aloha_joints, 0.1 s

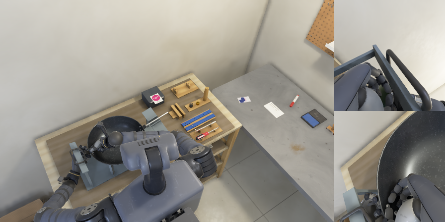R joints 48 13 -67 94 30 -66 139, 555 116 177, 15 86 -50, 63 -47 -62, 3, tips 16 32 106, 19 57 107, 7 44 67, -10 42 60, -22 40 54. L joints 44 36 -90 60 47 66 112, 557 118 177, -4 -94 35, -99 -1 -14, 0, tips 18 -36 106, 19 -54 107, 7 -44 65, -10 -43 57, -22 -41 52. Torso joints 773. Base. Camera -294 184 1478, 52 -34 -78, -52 -85 2
[0.762, 0.624, -1.573, 1.044, 0.813, 1.146, 1.957, 0.00, 0.018, -0.036, 0.106, 0.019, -0.054, 0.107, 0.007, -0.044, 0.065, -0.010, -0.043, 0.057, -0.022, -0.041, 0.052, 0.843, 0.235, -1.171, 1.637, 0.519, -1.155, 2.428, 0.04, 0.016, 0.032, 0.106, 0.019, 0.057, 0.107, 0.007, 0.044, 0.067, -0.010, 0.042, 0.060, -0.022, 0.040, 0.054, 0.773, 0.000, 0.000, 0.000]

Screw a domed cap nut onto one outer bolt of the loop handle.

[0.762, 0.626, -1.572, 1.048, 0.814, 1.143, 1.956, 0.00, 0.019, -0.039, 0.104, 0.020, -0.051, 0.105, 0.007, -0.044, 0.065, -0.010, -0.043, 0.057, -0.022, -0.041, 0.053, 0.818, 0.287, -1.234, 1.677, 0.334, -0.988, 2.347, 0.03, 0.017, 0.033, 0.106, 0.018, 0.059, 0.107, 0.007, 0.043, 0.071, -0.010, 0.042, 0.061, -0.022, 0.040, 0.056, 0.773, 0.000, 0.000, 0.000]
